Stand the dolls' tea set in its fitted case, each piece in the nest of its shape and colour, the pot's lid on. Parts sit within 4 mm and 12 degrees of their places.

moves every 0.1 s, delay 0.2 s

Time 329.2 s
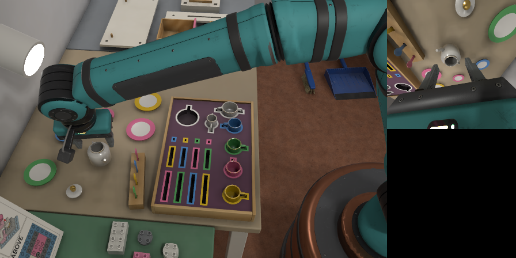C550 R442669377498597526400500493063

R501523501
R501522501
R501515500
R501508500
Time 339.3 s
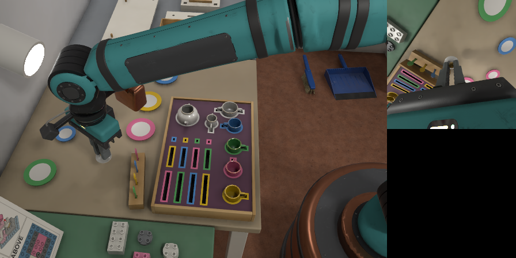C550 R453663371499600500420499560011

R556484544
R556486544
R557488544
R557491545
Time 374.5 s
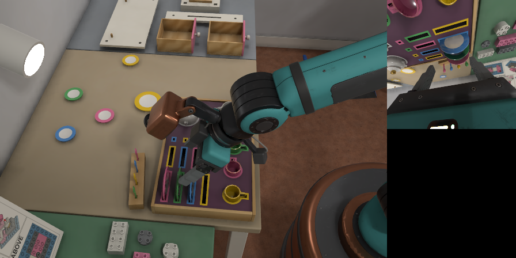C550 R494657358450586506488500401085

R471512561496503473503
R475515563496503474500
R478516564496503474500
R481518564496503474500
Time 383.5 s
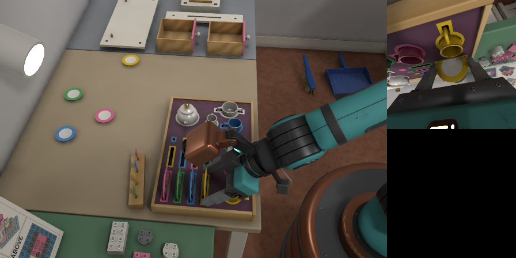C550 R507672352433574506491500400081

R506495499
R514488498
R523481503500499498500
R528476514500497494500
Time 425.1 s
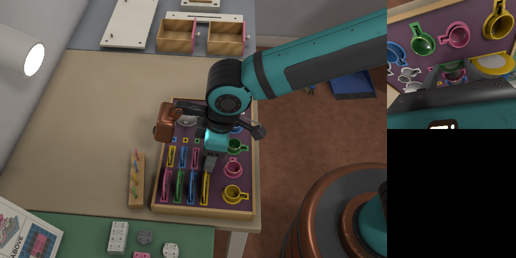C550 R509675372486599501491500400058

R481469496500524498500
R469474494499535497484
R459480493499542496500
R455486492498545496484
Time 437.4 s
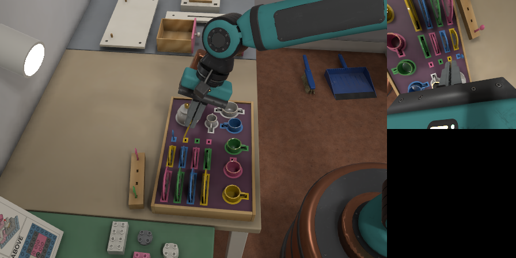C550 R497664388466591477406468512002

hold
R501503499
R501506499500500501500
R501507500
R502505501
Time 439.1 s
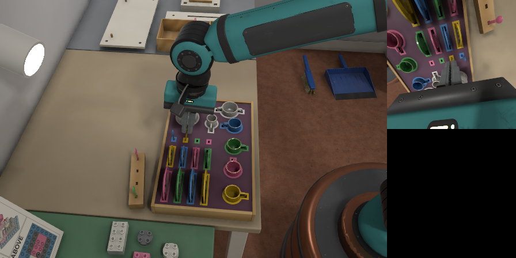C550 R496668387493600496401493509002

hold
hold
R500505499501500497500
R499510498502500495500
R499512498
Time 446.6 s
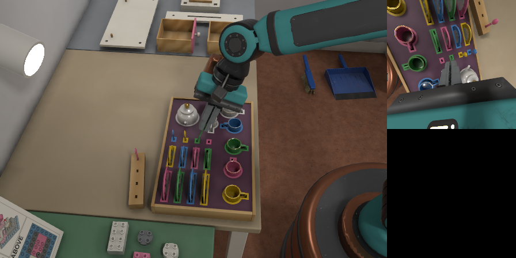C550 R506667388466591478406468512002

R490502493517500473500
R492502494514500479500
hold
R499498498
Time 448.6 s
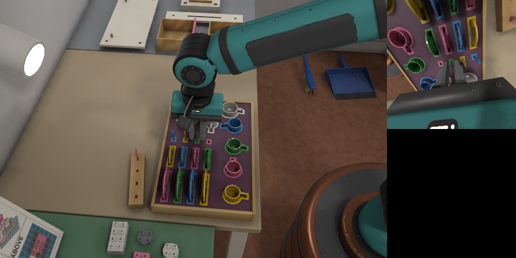C550 R502672385500600500400500509014

R482466493500498500500
R464467487500495500503
R446477481500493500500
R437488477500492500500
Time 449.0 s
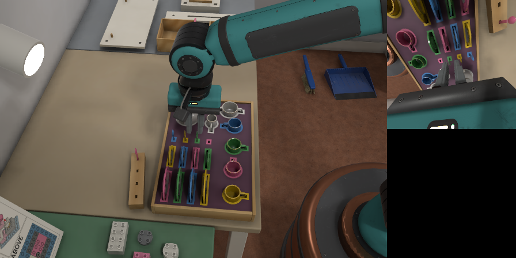C550 R497663384500600500400500507017

R434499476500492500500
R437506477500492500500
R448512481500494501500
R461515486500495501500
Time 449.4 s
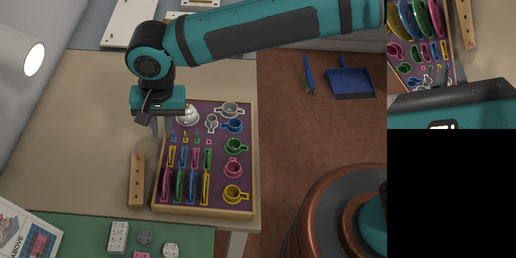C550 R479661378501600500400501499017

R478512491
hold
hold
hold
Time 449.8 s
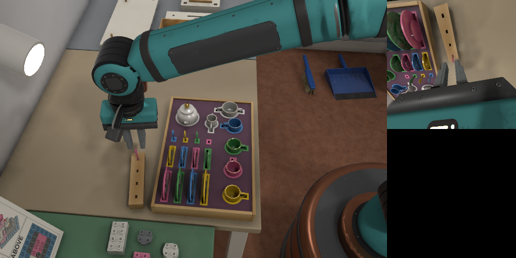C550 R467665373500600501400500494017

R500499500
hold
R500504500
R501513500
R501519500499500500500
R500518501
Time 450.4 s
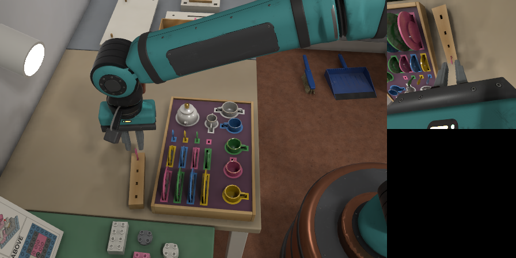C550 R466666373500600500400500494017

R501513501
hold
hold
hold
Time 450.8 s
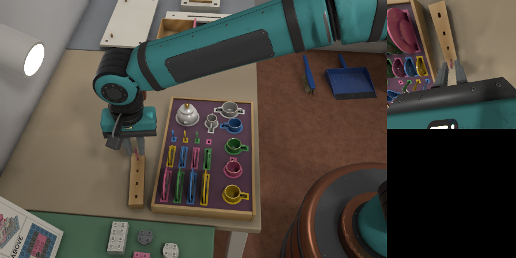C550 R466672373500600500400500494017

R500499500500500500483
hold
hold
hold
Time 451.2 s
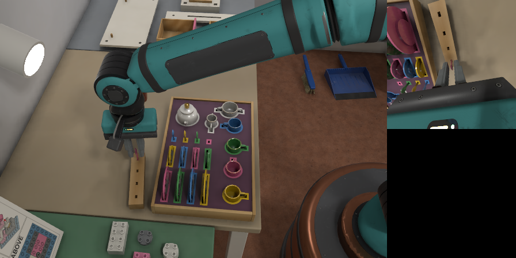C550 R466672373500600499400500494004

R501497500
R501487500
R503475500500500501500
R511463502498501504500
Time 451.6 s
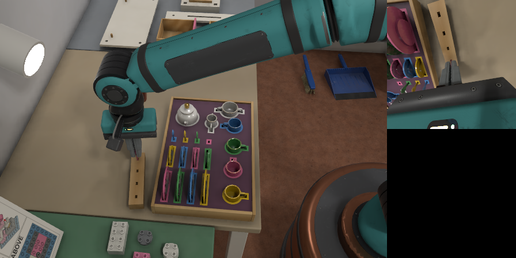C550 R466672373500600499400500494002

R521455505495502507500
R534455510492504510500
R543458513490505512500
R551464515489506513500
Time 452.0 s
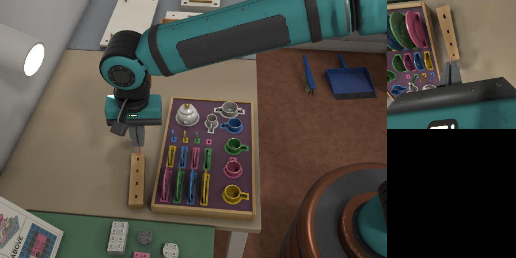C550 R470661374495600496400495495002

R555470516489506514500
R558478516489507514500
R560485517490507514500
R560498517492506512500
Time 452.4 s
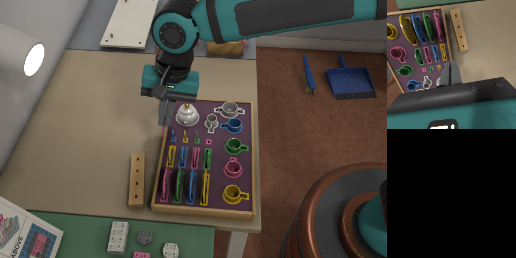C550 R486650379480597485402481503002

R558511516494505509500
R548528513
R536539510
R522542506
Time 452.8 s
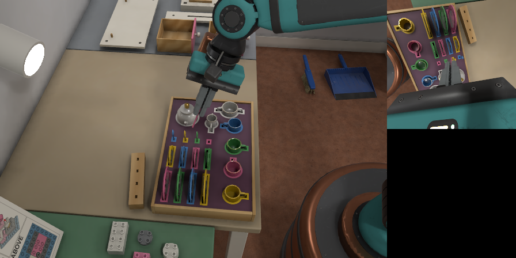C550 R505650384467592478406469512002

R512536503
R506523501
hold
R502503500
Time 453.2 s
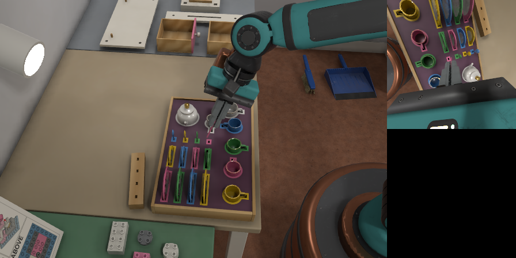C550 R512663386466591477406468513002

hold
hold
R501503500
R501506500500500501500
R501507500
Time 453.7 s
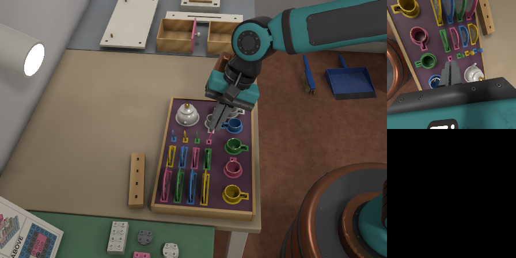C550 R512665387466591477406468513002

R502505501
R503502502
R504501503
R505501503
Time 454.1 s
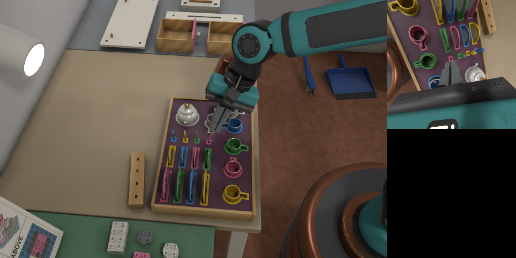C550 R512667387465591477406467513002

R505501502501500498500
R502500500505500492500
R497499497510500484500
R493500494515500476500
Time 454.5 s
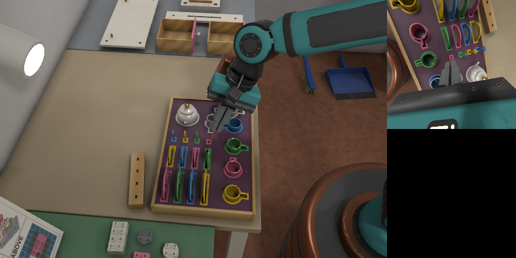C550 R513667387465591477406467513002

R490502493517500473500
R492502494514500479500
hold
hold
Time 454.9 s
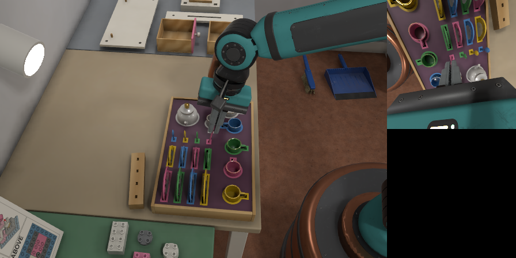C550 R511667386485598490402486510003

hold
hold
hold
R499505499501500497500
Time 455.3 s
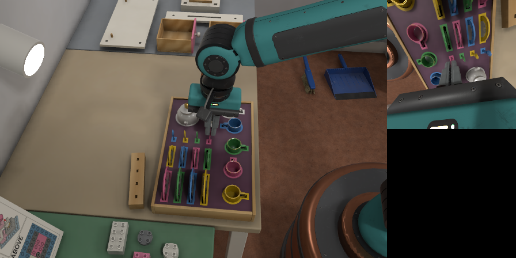C550 R510668385495600497401495509002

R498510498502500495500
R498512498
R499510498502500497500
R501505499501500499500
R501502499500500500512
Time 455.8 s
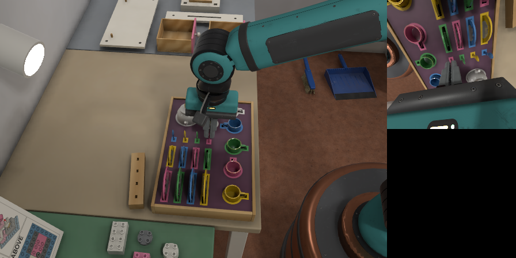C550 R509670385499600499400499509002

hold
hold
hold
R501497500
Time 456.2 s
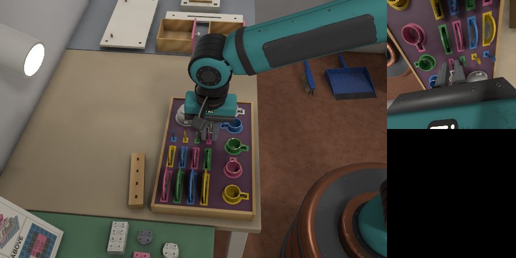C550 R509672385500600500400500509014

R501487500
R502474500500500500525
R509459499
R516449498501500500539
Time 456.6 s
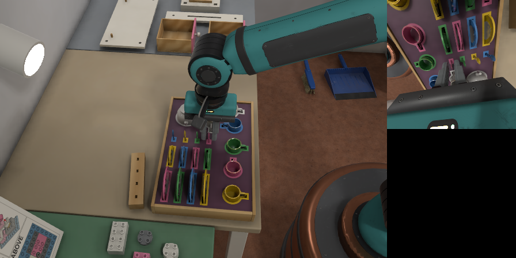C550 R509671385500600499400500509014

R523444498
R526444497500500500500
R524453498
R521464498
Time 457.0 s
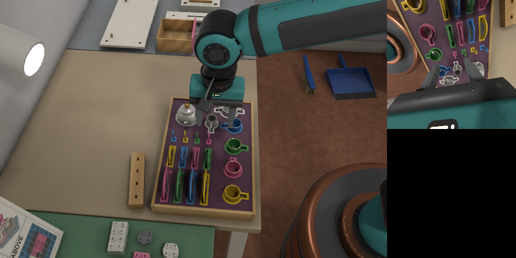C550 R514654384500600500400500509060

R514479499
R508489499
hold
hold
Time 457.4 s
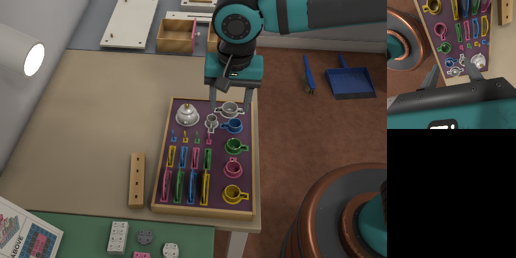C550 R520644384500600500400500509060

hold
hold
hold
hold
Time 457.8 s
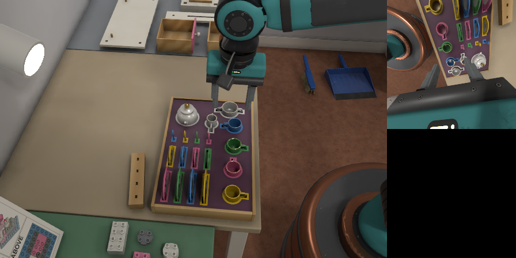C550 R521643384500600500400500509060

hold
hold
hold
hold
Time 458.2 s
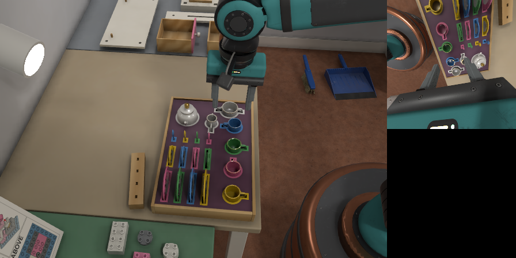C550 R521643384500600500400500509060

hold
hold
hold
hold
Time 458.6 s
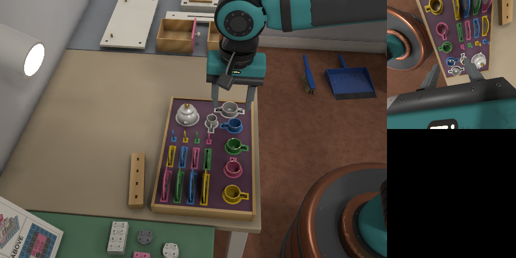C550 R521643384500600500400500509060

done
